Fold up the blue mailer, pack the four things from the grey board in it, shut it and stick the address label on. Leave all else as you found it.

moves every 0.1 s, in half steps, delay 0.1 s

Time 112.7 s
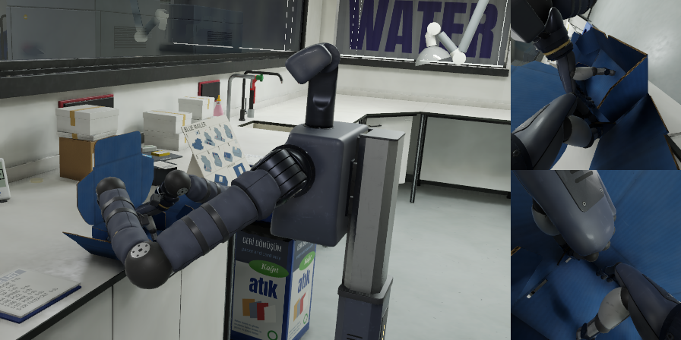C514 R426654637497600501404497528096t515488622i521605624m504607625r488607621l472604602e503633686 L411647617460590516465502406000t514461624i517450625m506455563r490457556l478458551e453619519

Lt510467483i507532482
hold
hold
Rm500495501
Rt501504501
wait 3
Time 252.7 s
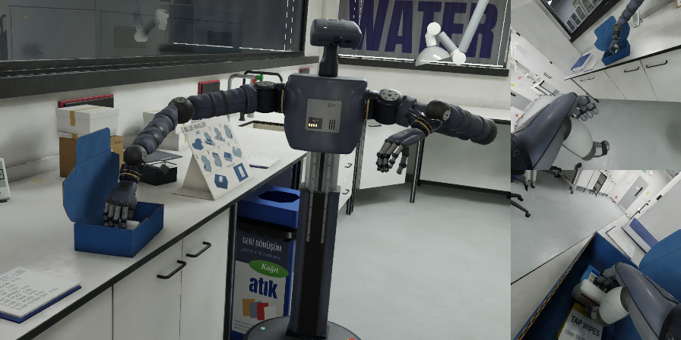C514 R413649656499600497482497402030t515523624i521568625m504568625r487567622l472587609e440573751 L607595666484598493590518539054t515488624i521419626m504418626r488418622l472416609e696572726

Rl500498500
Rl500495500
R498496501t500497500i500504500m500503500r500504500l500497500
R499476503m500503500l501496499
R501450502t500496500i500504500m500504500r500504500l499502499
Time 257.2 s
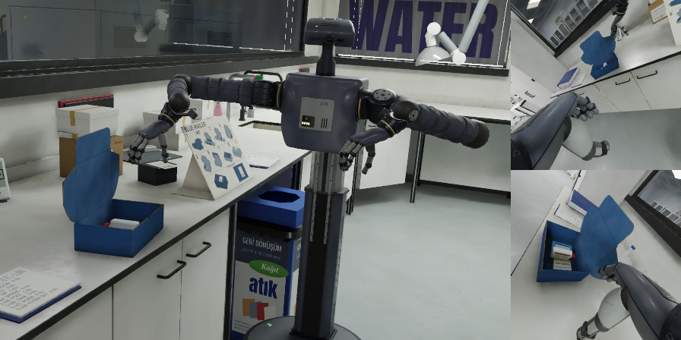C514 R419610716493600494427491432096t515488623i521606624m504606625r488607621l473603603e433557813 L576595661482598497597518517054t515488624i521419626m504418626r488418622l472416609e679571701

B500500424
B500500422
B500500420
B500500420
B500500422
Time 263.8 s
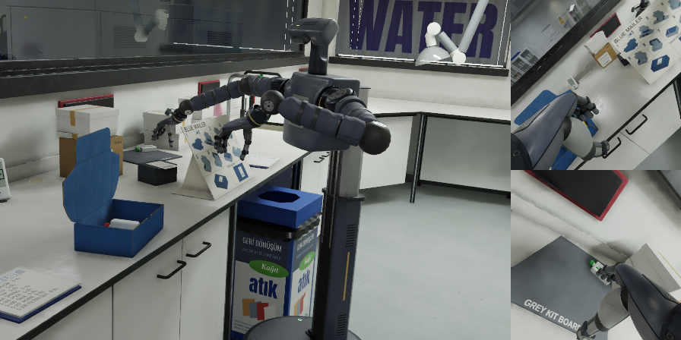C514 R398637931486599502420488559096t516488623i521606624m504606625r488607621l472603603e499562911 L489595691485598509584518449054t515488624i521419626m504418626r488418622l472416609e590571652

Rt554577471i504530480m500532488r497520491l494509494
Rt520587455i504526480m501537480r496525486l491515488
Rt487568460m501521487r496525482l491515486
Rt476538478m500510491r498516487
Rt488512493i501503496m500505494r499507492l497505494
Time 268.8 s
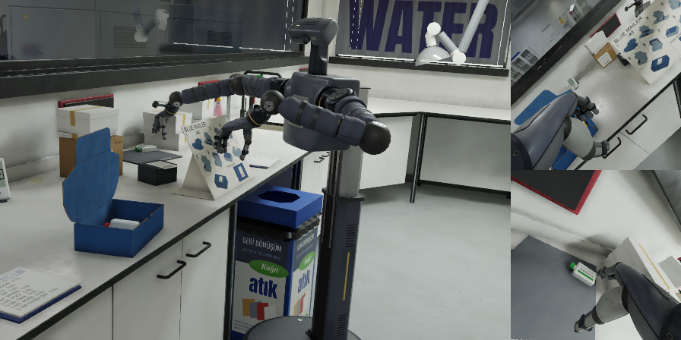C514 R394629940495600507438491578096t522494625i521606624m504607625r487613620l471607600e489561906 L489595691485598509584518449054t515488624i521419626m504418626r488418622l472416609e590571652

Rt515509502i501507497m500503500r500499500l501499501
Rt544536498i503520489m500516497r499507497l499501499
Rt558566481i504530481m500530490r498515494l496504498
Rt538585461i505531476m500537481r496529484l492511492
Rt498580455m500525485r496529479l490519483
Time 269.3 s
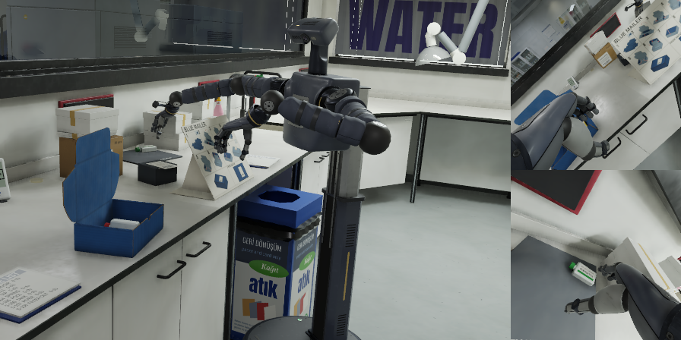C514 R394629940495600507438491578086t562522620i523622616m504624622r486615619l471604602e489561906 L489595691485598509584518449054t515488624i521419626m504418626r488418622l472416609e590571652

Rm500512490r497518484l493512488
Rm500507493r499509491l496506493
Rt488507497r500503497l498502497
R498508501501498502500t493504499
R487554506503480510500t496502499
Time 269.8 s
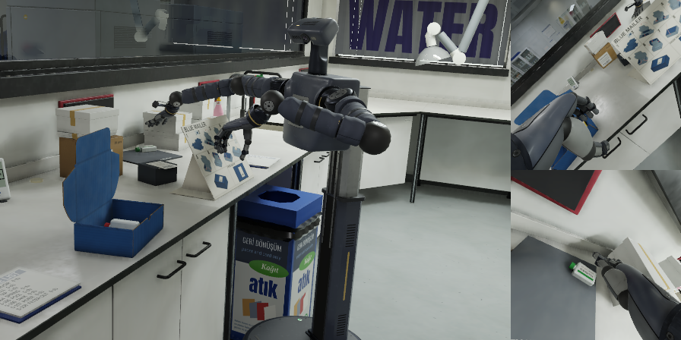C514 R394629940495600507438491578030t561601576i526640602m504651604r482645598l461619590e489561906 L489595691485598509584518449054t515488624i521419626m504418626r488418622l472416609e590571652

R476598512503462516500
R476600516502464514500
R477580520501478510500
R482560516502490506500
R489546512
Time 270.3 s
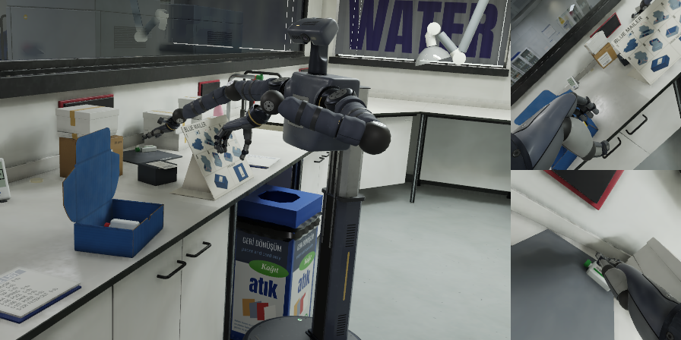C514 R388649943484599506423484562028t555604575i526640601m504653602r483645598l461620589e482569900 L489595691485598509584518449054t515488624i521419626m504418626r488418622l472416609e590571652

R495538506
R499534503
R499524503
Ri500502497
Rm500498502r499499501
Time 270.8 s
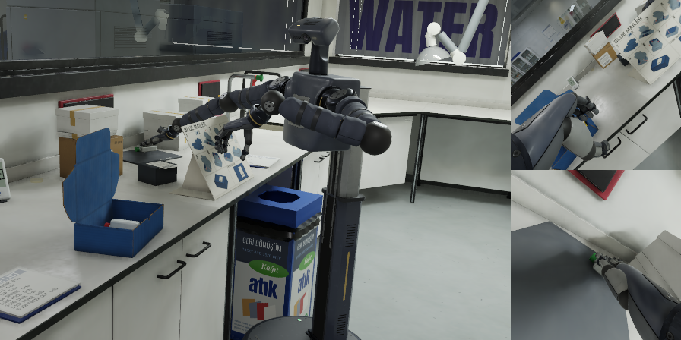C514 R387658945481598507423481560030t555604575i527642599m504655600r483645597l461620589e477581893 L489595691485598509584518449054t515488624i521419626m504418626r488418622l472416609e590571652

Ri499502497m500498503l499503496
Ri499502497
Ri499501498m499497503l499503496
Ri499501497m499498503r499498502l499503496
R501506483494504494500i500501497m499497503l499503496
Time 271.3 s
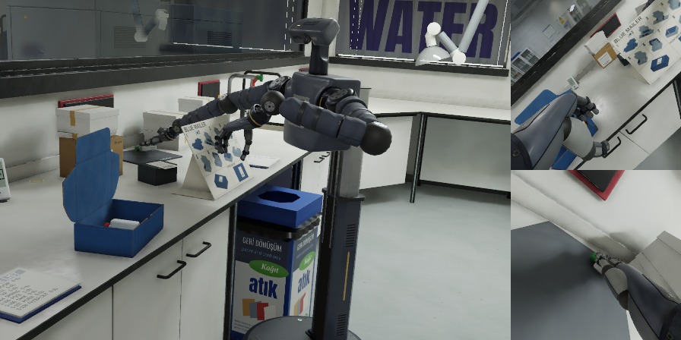C514 R386658945480598508423479560031t555604575i527644597m505655600r483646596l460621587e477582892 L490595690485598509584518449054t515488624i521419626m504418626r488418622l472416609e590571652

R505504475494512494500i500501497m500496504l499503496
R512504471494518494500i500501496m501498503r500498503
R519504467494522494500i501503495m501495505l500502498
R519504462496522495500i501502496r500496505l500502498
R521502462497518497500i500499501m499492509
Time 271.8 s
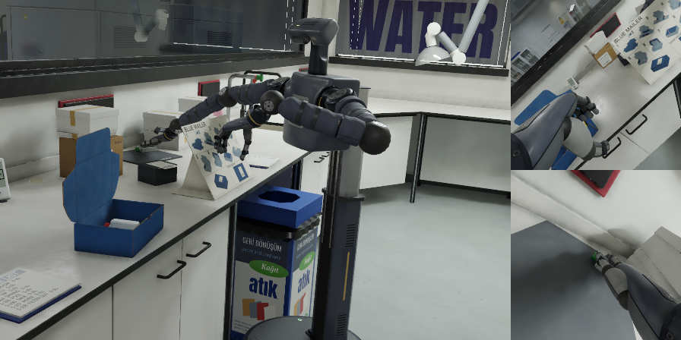C514 R387658940483598508430482569032t555604575i526645594m505657598r482647594l460624585e476573894 L489595691485598509584518449054t515488624i521419626m504418626r488418622l472416609e590571652

R523504461497512497500i500498504m499491510
R524508463495508497500m499495505r500497503
R524510465m499491508
R525510467i500499500m499491508r501498502
R523510472i500501498m499494504r501501499
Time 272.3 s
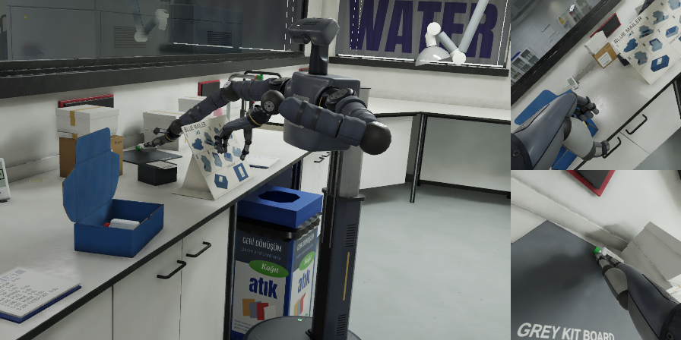C514 R392657932483598511438481576031t555604575i527644596m505654601r482643600l460624584e481568899 L489595691485598509584518449054t515488624i521419626m504418626r488418622l472416609e590571652

R519512475i500500499r500502498
R519504479i500500501m500503495
R520494477m500504496r500501498
R521480474i500499501r500501499
R516460478m500502499
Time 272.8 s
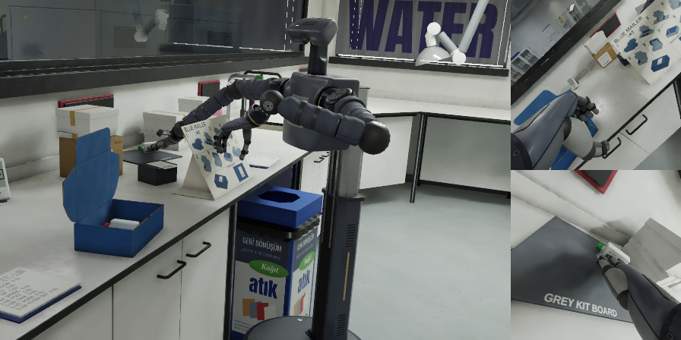C514 R398658925485598509437484576029t555604575i527644596m504650604r482644598l460624584e485566903 L489595691485598509584518449054t515488624i521419626m504418626r488418622l472416609e590571652

R508446491502500499500m500502499
R494440513504502499500i500499500m500502499
R479438532504502499500i500499500
R463438554506502500500i500503496
R453438570511502501500m500501498
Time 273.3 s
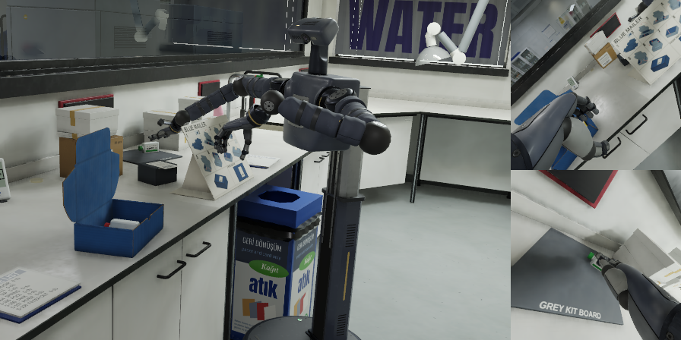C514 R398644925485598511438482577028t555604575i526639603m504654602r482645597l460624584e492563908 L489595691485598509584518449054t515488624i521419626m504418626r488418622l472416609e590571652

R450436575511504501500
R456444565509504501500
R476468535507502502500m500501498
Rm500502497
hold
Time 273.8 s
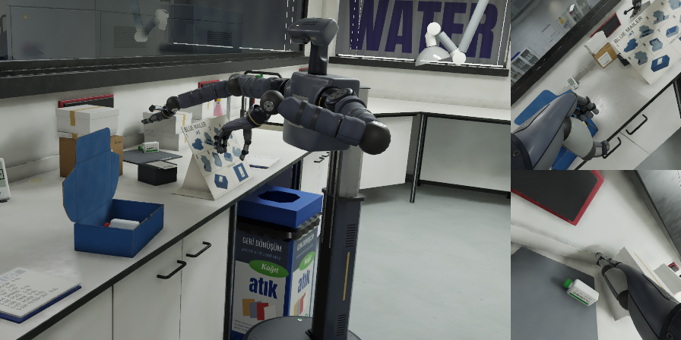C514 R387629942485597519440476576027t555604575i526640601m504652604r482645597l460624584e485563903 L489595691485598509584518449054t515488624i521419626m504418626r488418622l472416609e590571652

R503500501m500503497
Rt501500500i500503497m500501498
Rt514488507i499497504m500496504r500499501
Rt523462524i497484514m500482514r501492508l501499502
R500500500t509432540i496473520m500468519r503485514l505492509
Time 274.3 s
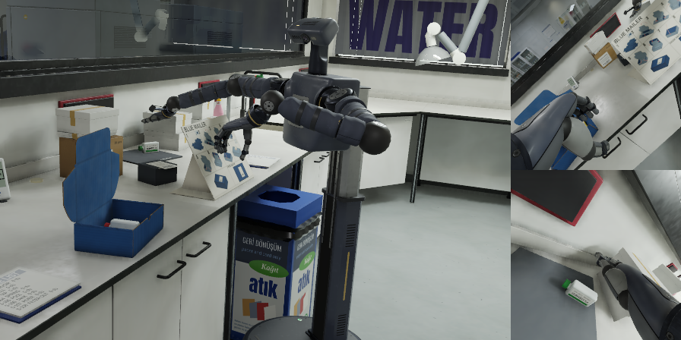C514 R387629942485597520440475576029t557603575i526641600m504652604r482645597l460624584e485563903 L489595691485598509584518449054t515488624i521419626m504418626r488418622l472416609e590571652

Rt470413543i496473517m500466515r504475518l508488513
Rt441420525i498480510m500473507r504471516l509487512
Rt449450507l507488510
Rr501489504l504492506
Rt490492498
